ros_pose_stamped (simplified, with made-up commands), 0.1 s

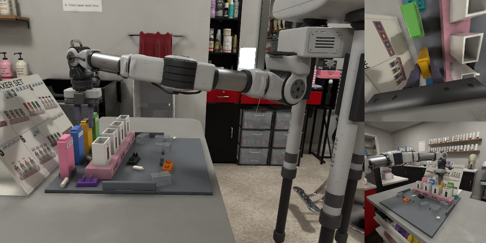R 888 -55 113, 0 0 -100, -100 1 0, 25. Base. Camera 589 871 379, -3 -96 -26, -100 3 2
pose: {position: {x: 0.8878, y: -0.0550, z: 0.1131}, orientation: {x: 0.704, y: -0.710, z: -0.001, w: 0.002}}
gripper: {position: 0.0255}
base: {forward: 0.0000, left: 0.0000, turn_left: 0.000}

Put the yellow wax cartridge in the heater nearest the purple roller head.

pose: {position: {x: 0.8880, y: -0.0555, z: 0.1241}, orientation: {x: 0.704, y: -0.710, z: -0.001, w: 0.002}}
gripper: {position: 0.0137}
